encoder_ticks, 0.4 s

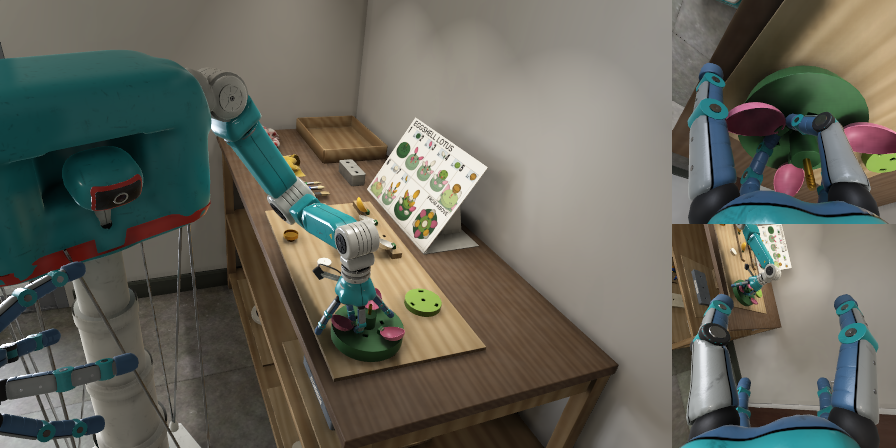R joints 79 70 -82 87 -3 60 154, 490 -176 429, -7 97 -24, 92 15 37, 126, tips 0 -73 123, 72 0 123, 0 72 123, -72 0 123. L joints 7 31 -9 107 -151 103 170, 374 372 55, 6 4 -100, -89 46 -4, 14, tips 0 12 122, 81 0 120, 0 -15 122, -85 0 118. Torso joints 602. Base. Camera 863 -262 769, -58 64 -51, 71 70 8
2947,2847,1119,3040,2019,2732,3798,126,0,-73,123,72,0,123,0,72,123,-72,0,123,2122,2401,1948,3260,336,3216,3984,14,0,12,122,81,0,120,0,-15,122,-85,0,118,602,0,0,2048

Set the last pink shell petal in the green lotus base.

2947,2847,1119,3041,2018,2731,3798,126,0,-73,123,72,0,123,0,72,123,-72,0,123,2130,2444,1992,3326,399,3288,3957,40,0,26,124,93,0,111,0,-26,123,-92,0,111,602,0,0,2048
